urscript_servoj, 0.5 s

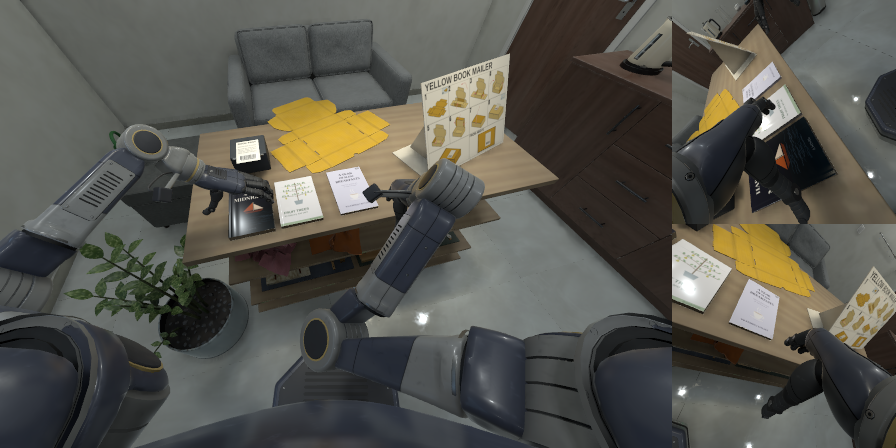R joints -63 51 64 122 -40 -98 -31, 445 -144 113, 0 0 -100, 100 0 0, 96, tips 15 -12 123, 21 106 124, 4 106 125, -13 107 122, -28 104 102. L joints 63 76 -80 83 105 -77 -59, 490 257 82, 0 0 -100, -26 96 0, 96, tips 15 36 106, 21 -130 107, 4 -130 108, -13 -130 104, -31 -125 83. Torso joints 501. Base. Head 0 54. Camera 106 2 552, 58 0 -82, 0 -100 0
servoj([-1.1052, 0.8959, 1.1217, 2.1346, -0.7066, -1.7083, -0.5410]) # right
rq_move(0) # right
set_thumb([0.015, -0.012, 0.123]) # right
set_index([0.021, 0.106, 0.124]) # right
set_middle([0.004, 0.106, 0.125]) # right
set_ring([-0.013, 0.107, 0.122]) # right
set_little([-0.028, 0.104, 0.102]) # right
servoj([1.0979, 1.3250, -1.3995, 1.4475, 1.8398, -1.3490, -1.0212]) # left
rq_move(0) # left
set_thumb([0.015, 0.036, 0.106]) # left
set_index([0.021, -0.130, 0.107]) # left
set_middle([0.004, -0.130, 0.108]) # left
set_ring([-0.013, -0.130, 0.104]) # left
set_little([-0.031, -0.125, 0.083]) # left
set_torso([0.501])
set_base([0.000, 0.000, 0.0000])
set_head([-0.0002, 0.9510])

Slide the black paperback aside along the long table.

servoj([-1.1061, 0.8946, 1.1231, 2.1353, -0.7053, -1.7076, -0.5408]) # right
servoj([1.0953, 1.2328, -1.4683, 1.4029, 1.7879, -1.2865, -1.0920]) # left
set_thumb([0.016, 0.015, 0.119]) # left
set_index([0.021, -0.117, 0.114]) # left
set_middle([0.004, -0.123, 0.112]) # left
set_ring([-0.013, -0.127, 0.107]) # left
set_little([-0.030, -0.123, 0.086]) # left
